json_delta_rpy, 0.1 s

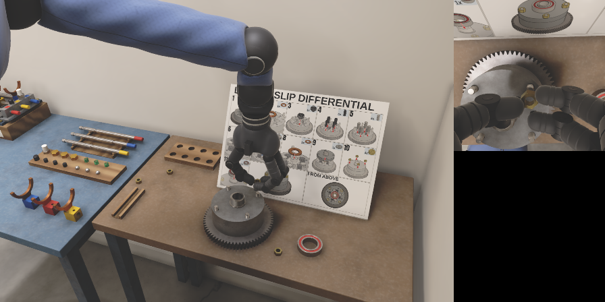R 568 -789 913, 1 0 -100, -64 -77 -1, 7, tips 0 -17 159, 15 15 161, -15 9 159. Base. Camera -131 -587 1524, 81 -15 -57, -22 -97 -6

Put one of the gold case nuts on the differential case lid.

{"arm": {"position": {"x": 0.3, "y": 0.2, "z": -5.1}, "grip": 0.00}}
